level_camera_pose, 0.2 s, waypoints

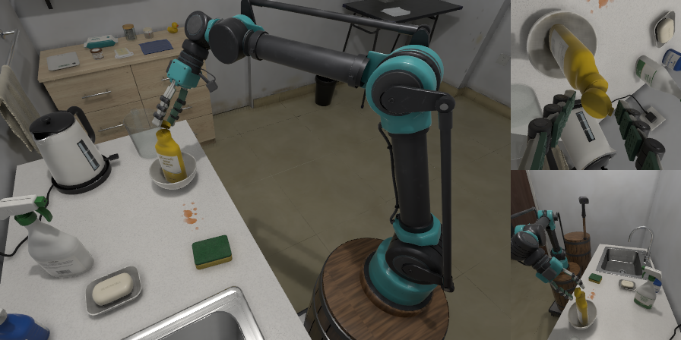R -257 461 679, -48 79 -38, -27 -54 -79, 55. Camera 697, -1 70 72, 100 1 0
R436615420452579462473446421055

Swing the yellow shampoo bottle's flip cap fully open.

R435614419457588479470464411046
